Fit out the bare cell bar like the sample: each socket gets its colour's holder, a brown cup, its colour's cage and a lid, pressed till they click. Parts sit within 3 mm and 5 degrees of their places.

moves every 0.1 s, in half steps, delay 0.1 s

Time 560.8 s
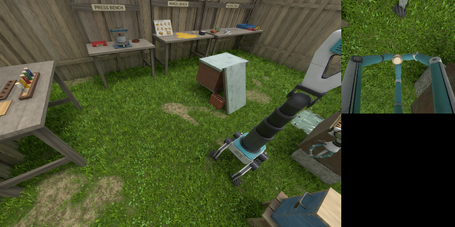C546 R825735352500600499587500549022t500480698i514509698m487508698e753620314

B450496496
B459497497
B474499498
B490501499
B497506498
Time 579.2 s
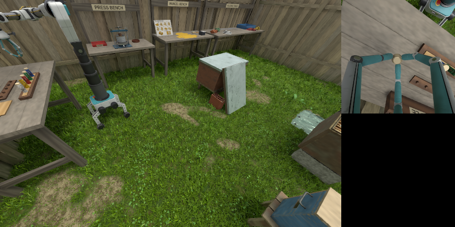C546 R131620551501600500553500415022t500479698i514508698m486507698e143549642

R472536472499436502500
R466544466499422502500
R466548464499416502500
R464548463499414502500
R464550463499412502500
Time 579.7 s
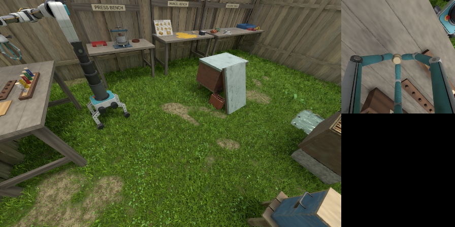C546 R125628546501600500585499447022t500479698i514508698m486507698e141552635

R464550463499412502500i493495498m508496497
R462550462499410502500e494512455
R462550462499410502500
R461550463499412502500
R463548464499414502500
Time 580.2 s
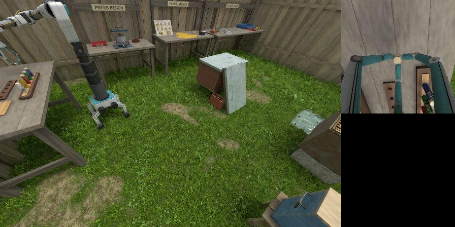C546 R117638539501600500600499503022t500479698i514508698m487508698e140555626

R465550465499418502500
R472556472499434502500
R482562480499452502500
R492564490
R498560496
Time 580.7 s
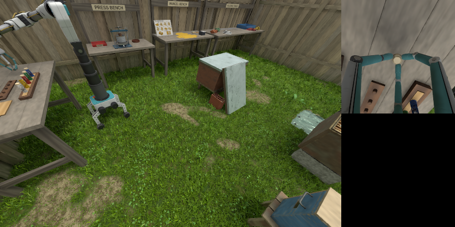C546 R111649533501600500588499547022t500479698i514508698m487508698e141559618

R503550499
R503536499499498502500i491495497
R503524499
R503514499t500505499i494496498m506497498
R503506499t500502499i498499499m502499499
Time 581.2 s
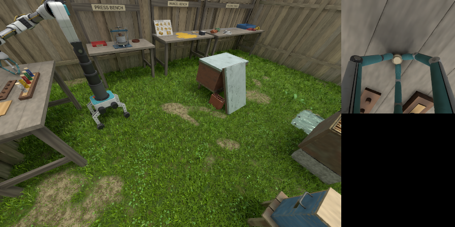C546 R111658533500600500586500551022t500479698i514508698m487508698e142563617

Rt500499500i501500500m499500500
Rt500499500i501500500m499501500
Rt500498500i502501500m499501500
Rt500497500i502501500m498501500
Rt500497500i503501500m498501500
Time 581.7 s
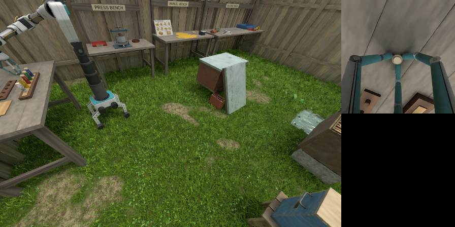C546 R111659533500600500586500551027t500477698i516509698m485509698e142563617

Rt500499500i502501500m498501500
Rt500501500
Rt500502500
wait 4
R499498497
R496498495
R490498494
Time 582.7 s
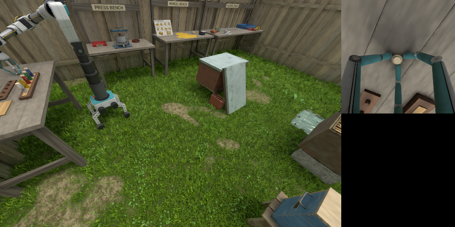C546 R110659533500600500586500551030t500477698i518510698m483510698e142563616

R486498492
R486498492500502500500
R491498492
R494498494
hold
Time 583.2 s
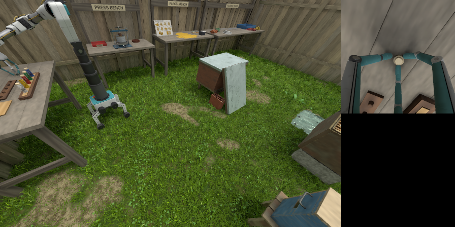C546 R108659531500600500587500550030t500477698i518511698m483510698e142563614

hold
Rt500500501i501500501m500500501
Rt500502501i499499501
Rt500503501
Rt500501500m501499500
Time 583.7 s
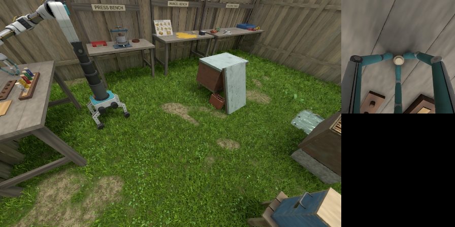C546 R107658531500600500587500550029t500478699i518510699m483510699e142563614

Rt500506498i493496498m508495498
Rt500507498i491495497m509494497
Ri492496498
Rm507496498
hold
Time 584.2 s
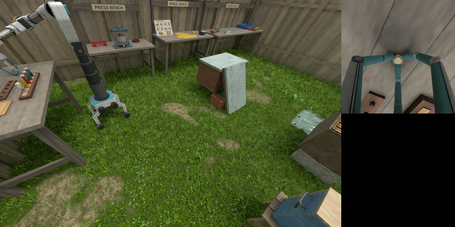C546 R107659531500600500587500550023t500481698i516509698m486508698e142563614

hold
R504490500501500503500
R503482502499500506500e496488514
R509476505490500522500
R513476510477500540500
R520482514466500559500
R526490515458500571500
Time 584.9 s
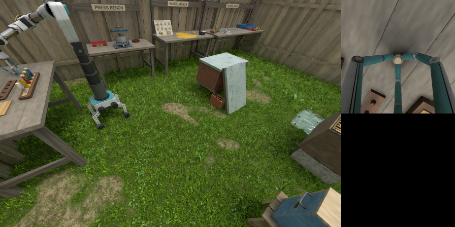C546 R107656532483598492585519549023t500481698i515509699m486508699e142562624

R529494510453498577500
R533496508452498578500
R531498507449496579500
R531502507451496580500i494495498m507497498
R528506507451496580500
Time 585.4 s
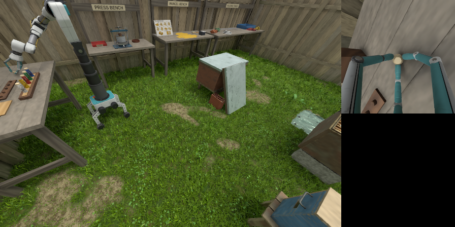C546 R107654533438570466561571535023t500481698i516509699m486508699e151574643

R528508507453496579500
R525514505460496567500
R520518505471496550500
R513518501
R507514500491498516500
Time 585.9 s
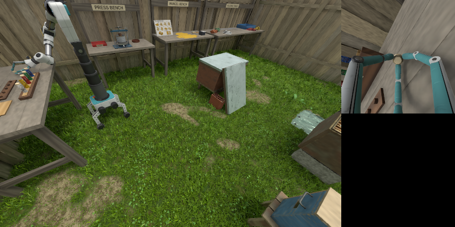C546 R110654533418531452526595516023t500481699i516508699m486508699e161587645

hold
Rt500504499i494497498m505497498
Rt500502499i497499499m502499499
Rt500499500i501500500m499500500
Ri501500500m499501500
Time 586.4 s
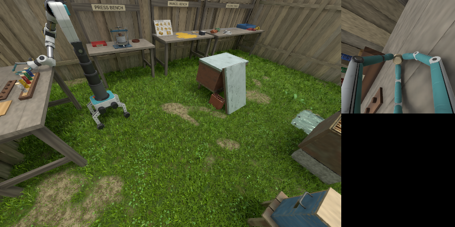C546 R110655533417527451523596514024t500481698i516509699m485509699e161589644

Rt500498500i502500500m499501500
Rt500498500i502501500m498501500
Rt500495500i504502500m496502500
Ri504503500m494503500
Rt500497501m495503501
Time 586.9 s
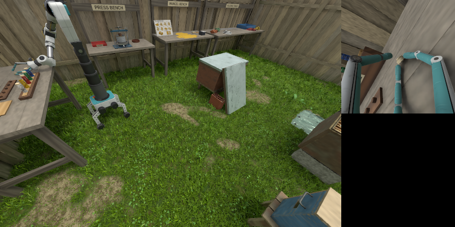C546 R110655533417527451523596514035t500475699i521511699m481511699e161589644

hold
hold
R503492499
R503486499i501501501
R503472499
R502458501499502497500
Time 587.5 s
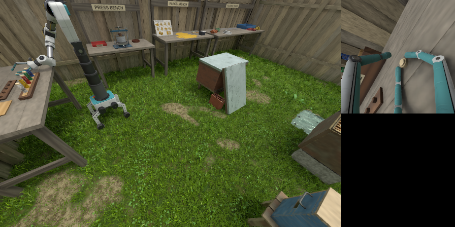C546 R110654533417528451524596514039t500474700i523513700m478513700e161588644

R502450501500504488500e484468519
R500450500498506476500e481460521
R499460497498510457500e479454520
R499472497496516440500e475450518
R499478495497522426500
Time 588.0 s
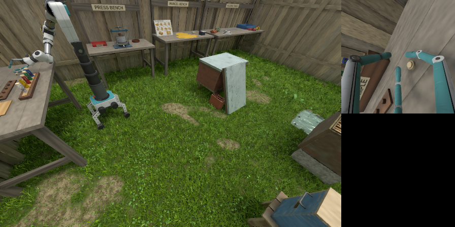C546 R110647533420539454538592512040t500474700i523513700m478513700e158581647

R499484495498528420500
R500486493501532419500
R499488495503536420500
R500488493507538421500
R498490492509542422500
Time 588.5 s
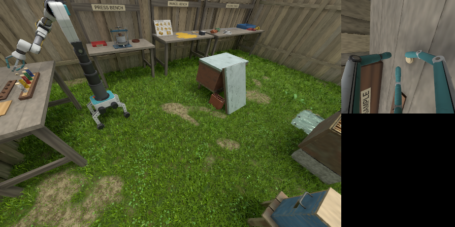C546 R109647533442575468579561498040t500474700i523513700m478513700e152573644

R498490492514544425500
R498492492518548427500
R498492492521548429500
R498492492523548433500
R501492491521540445500
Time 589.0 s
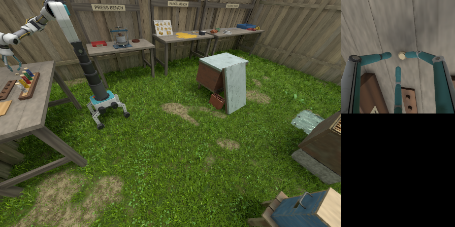C546 R109648533478597488595519474040t500474700i523513700m478513700e145568629

R502494492517530459500
R505496496512520475500
R504496498
hold
hold
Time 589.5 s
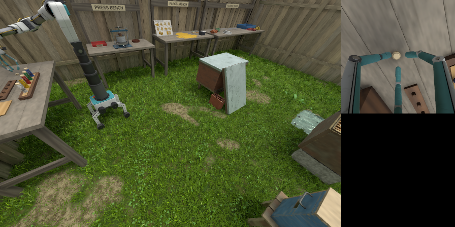C546 R111647533500600500591500459040t500474700i523513700m478513700e143568619

hold
hold
R500500500500490500500i499500500
R498504499500476500500
R496508495500456500500
R494512494500436500500
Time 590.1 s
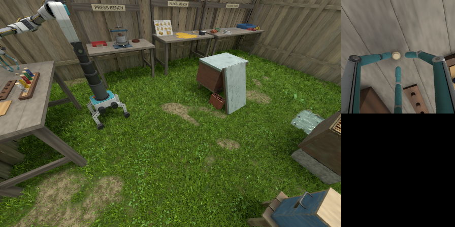C546 R110648533500600500594500465039t500474700i523513700m478513700e143567618

R492516493500422500500
R491518492500414500500e496490486
R491518492499412502500
R491520492499412502500
R491520492499422502500
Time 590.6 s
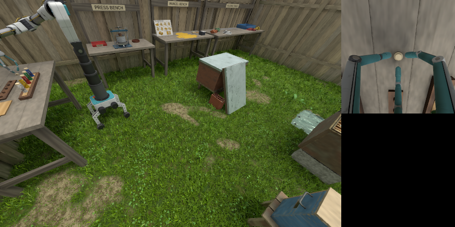C546 R108651531500600500599500516039t500474700i522513700m478513700e143566616

R494522494500434500500
R496526495500456500500
R501528498500474500500
R503526499
R503520499
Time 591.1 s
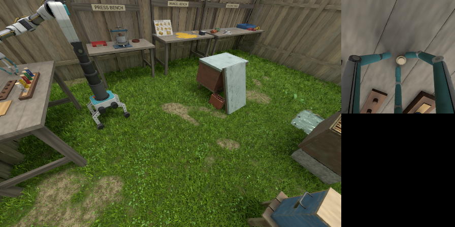C546 R107657531500600500587500550039t500474700i522513700m478513700e143567614

hold
Rt500503500i497498500m503498500
Rt500505500i496497500m504497500
Rt500505500m504497500
Rt500505500i496497500m505497500
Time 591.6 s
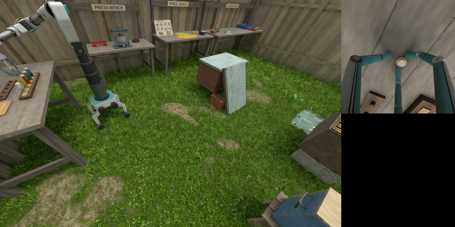C546 R107658531500600500586500551033t500478700i521513700m480511700e143568613

Rt500504500i496497500
Ri496497500
Rt500502499i497498499m503498499
Rt500505498i491495497m509495497
Rt500505498
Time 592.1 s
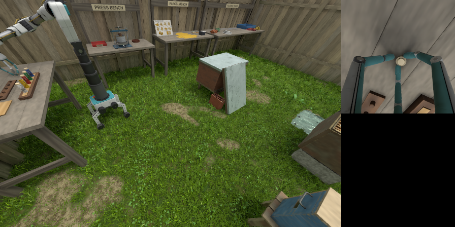C546 R107658530500600500586500551026t500484699i519511699m483509699e143568613

Rt500504499i491496498m509496498
Rm509497498
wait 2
R502496501
R502490501
R505478503497502505500
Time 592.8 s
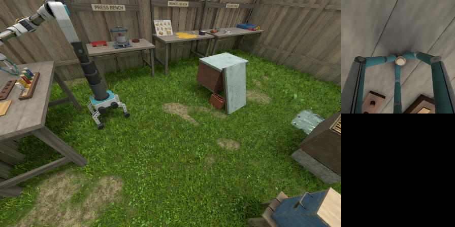C546 R107658531500600500586500551021t500487698i519509699m484507699e143568613

R508466507493502512500
R517466515487500527500
R525474524477500542500
R533486531469500553500
R538490534463500559500i490497497
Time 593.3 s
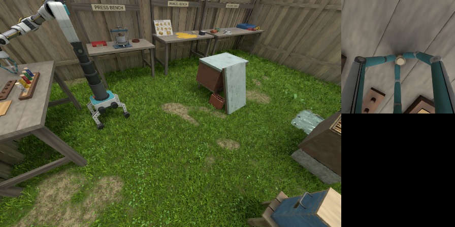C546 R108654533481598491584521549021t500487698i519509699m484507699e145567627

R541494533461500563500
R542494532460498564500
R542496532459498566500m509498497
R540496531459498566500
R540498531459498566500
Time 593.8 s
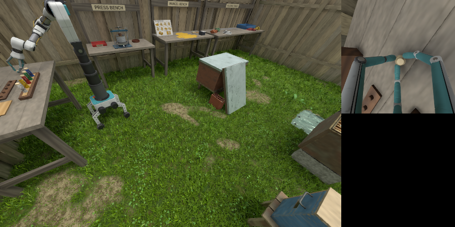C546 R112652538443576468566565538021t500487698i519509699m484507699e154574649

R537500531460498567500m509499498
R536504530461498566500e552550538
R535510527465498560500
R527520521472498548500
R521528512481498533500m510498497
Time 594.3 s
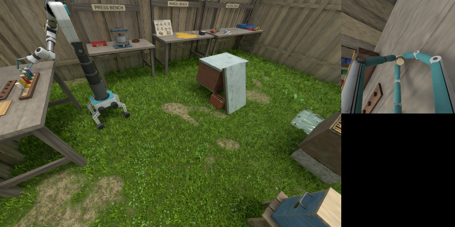C546 R116651543420538454533593519021t500487698i519509699m483507699e164584656

R513530505
R506526501
R503520499
R503512499
hold
